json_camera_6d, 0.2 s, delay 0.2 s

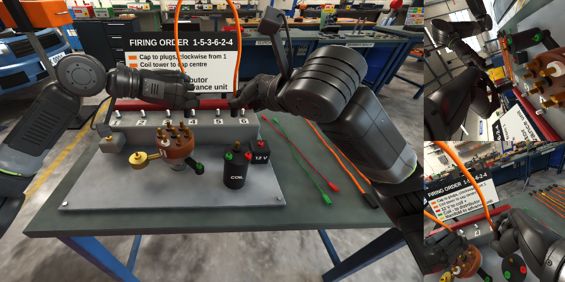R 44 -93 422, -70 24 68, 47 -56 68, 0, tips 18 41 106, 20 59 106, 7 45 63, -10 43 56, -22 42 51. L -56 -109 456, 41 -18 90, -89 -29 35, 0, tips 18 -37 106, 19 -53 108, 7 -45 62, -10 -43 56, -22 -42 51. Base. Head 0 30. Camera 444, 0 -76 -65
{"right": {"position": [0.044, -0.093, 0.422], "rotation": [-0.543, -0.792, -0.280, 0.470, -0.563, 0.680], "gripper": 0.000, "thumb": [0.018, 0.041, 0.106], "index": [0.020, 0.059, 0.106], "middle": [0.007, 0.045, 0.063], "ring": [-0.010, 0.043, 0.056], "little": [-0.022, 0.042, 0.051]}, "left": {"position": [-0.056, -0.109, 0.456], "rotation": [-0.194, 0.941, 0.278, -0.892, -0.287, 0.349], "gripper": 0.000, "thumb": [0.018, -0.037, 0.106], "index": [0.019, -0.053, 0.108], "middle": [0.007, -0.045, 0.062], "ring": [-0.010, -0.043, 0.056], "little": [-0.022, -0.042, 0.051]}, "base": [0.000, 0.000, 0.000], "head": [-0.002, 0.523]}

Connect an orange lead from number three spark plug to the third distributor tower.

{"right": {"position": [0.044, -0.093, 0.421], "rotation": [-0.544, -0.791, -0.280, 0.470, -0.564, 0.679], "gripper": 0.000, "thumb": [0.020, 0.054, 0.098], "index": [0.021, 0.049, 0.102], "middle": [0.007, 0.045, 0.063], "ring": [-0.010, 0.044, 0.055], "little": [-0.021, 0.042, 0.051]}, "left": {"position": [-0.056, -0.109, 0.455], "rotation": [-0.194, 0.941, 0.279, -0.892, -0.287, 0.348], "gripper": 0.000, "thumb": [0.019, -0.050, 0.099], "index": [0.021, -0.041, 0.101], "middle": [0.007, -0.045, 0.062], "ring": [-0.010, -0.043, 0.056], "little": [-0.022, -0.042, 0.051]}, "base": [0.000, 0.016, -0.017], "head": [-0.004, 0.525]}
